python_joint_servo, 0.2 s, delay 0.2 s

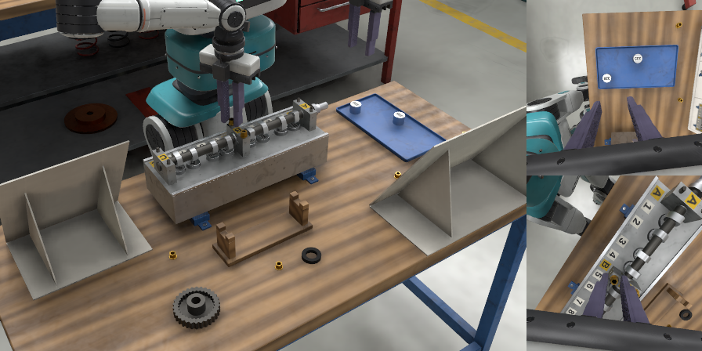R joints 121 47 -112 135 -74 77 -30, 308 -168 170, 0 0 -100, 93 36 0, 23. L joints 102 63 -80 131 108 -102 -19, 320 239 227, 0 0 -100, 100 1 0, 50. Torso joints 375. Base. Camera 1321 -900 995, -61 49 -62, 63 78 0
right.servo_j([2.116, 0.827, -1.949, 2.351, -1.285, 1.347, -0.519])
right.gripper.move(0.023)
left.servo_j([1.786, 1.099, -1.391, 2.284, 1.893, -1.782, -0.331])
left.gripper.move(0.050)
torso.move(0.375)
base.move(0.000, 0.000, 0.000)

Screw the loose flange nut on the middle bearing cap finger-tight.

right.servo_j([2.045, 0.842, -1.870, 2.356, -1.311, 1.399, -1.400])
